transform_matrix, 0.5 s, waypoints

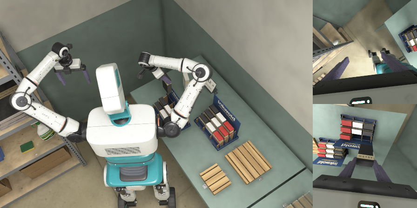R 396 -221 328, 21 -37 -91, 88 47 1, 63. L 346 270 411, 0 0 -100, 0 -100 0, 128. Base. Camera -654 -259 1716, 53 6 -84, -2 -100 -8
right matrix: -0.420 0.884 0.206 0.396 0.805 0.467 -0.365 -0.221 -0.419 0.013 -0.908 0.328; gripper: 0.063
left matrix: 1.000 -0.001 0.000 0.346 -0.001 -1.000 0.000 0.270 0.000 0.000 -1.000 0.411; gripper: 0.128
base: 0.000 0.000 0.000

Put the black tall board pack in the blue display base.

right matrix: -0.422 0.884 0.202 0.395 0.807 0.468 -0.361 -0.219 -0.414 0.011 -0.910 0.184; gripper: 0.053
left matrix: 1.000 -0.001 0.001 0.347 -0.001 -1.000 0.000 0.269 0.001 0.000 -1.000 0.411
